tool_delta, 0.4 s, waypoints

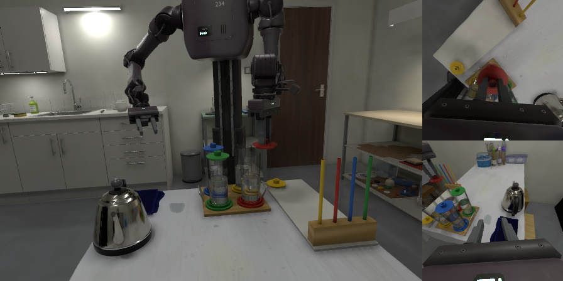R -237 156 903, 33 53 -78, -92 0 -39, 40. L 152 167 728, 0 100 0, -64 0 -77, 21. Base. Camera 395, -1 22 98, 100 4 0

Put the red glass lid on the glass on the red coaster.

R500500500 L450499519500500500479 B500500500
